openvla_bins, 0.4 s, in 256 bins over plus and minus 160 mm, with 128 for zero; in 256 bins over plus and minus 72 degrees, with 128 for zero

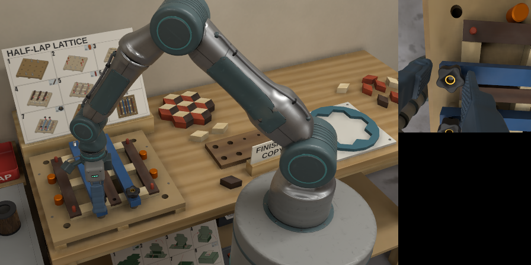R -277 174 1384, -3 80 60, -20 -60 78, 48. Base. Camera 1077, 2 -80 -60

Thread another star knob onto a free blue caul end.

127 126 129 128 128 128 135 128 128 128
